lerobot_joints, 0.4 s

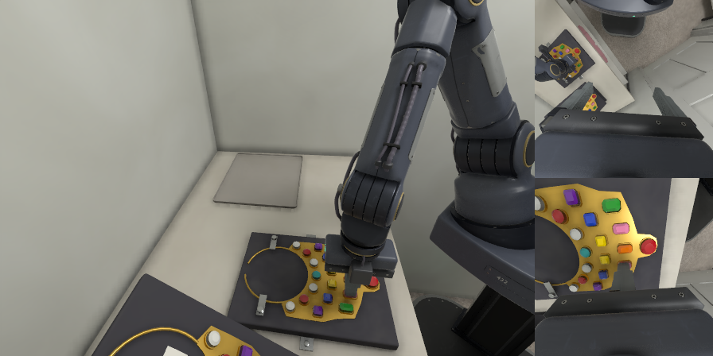R joints 5 30 -2 111 -30 41 -24, 424 -260 47, 0 0 -100, -65 76 0, 0. L joints -42 24 5 55 -17 115 42, 377 31 466, 0 0 -100, 0 100 0, 110. Torso joints 506. Base. Camera 722 -117 518, -50 -65 -57, -77 64 -5
{"right_j1.pos": 5.1, "right_j2.pos": 29.8, "right_j3.pos": -1.8, "right_j4.pos": 110.9, "right_j5.pos": -30.0, "right_j6.pos": 41.0, "right_j7.pos": -24.2, "right_grip.pos": 0, "left_j1.pos": -42.1, "left_j2.pos": 24.4, "left_j3.pos": 5.1, "left_j4.pos": 54.7, "left_j5.pos": -17.3, "left_j6.pos": 115.0, "left_j7.pos": 41.6, "left_grip.pos": 100, "t1.pos": 505.5, "forward.pos": 0.0, "left.pos": 0.0, "turn_left.pos": 0.0}

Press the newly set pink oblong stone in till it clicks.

{"right_j1.pos": 5.1, "right_j2.pos": 29.4, "right_j3.pos": -1.8, "right_j4.pos": 111.2, "right_j5.pos": -30.0, "right_j6.pos": 41.0, "right_j7.pos": -24.2, "right_grip.pos": 28, "left_j1.pos": -42.2, "left_j2.pos": 24.2, "left_j3.pos": 5.1, "left_j4.pos": 54.9, "left_j5.pos": -17.3, "left_j6.pos": 115.0, "left_j7.pos": 41.7, "left_grip.pos": 100, "t1.pos": 506.1, "forward.pos": 0.0, "left.pos": 0.0, "turn_left.pos": 0.0}
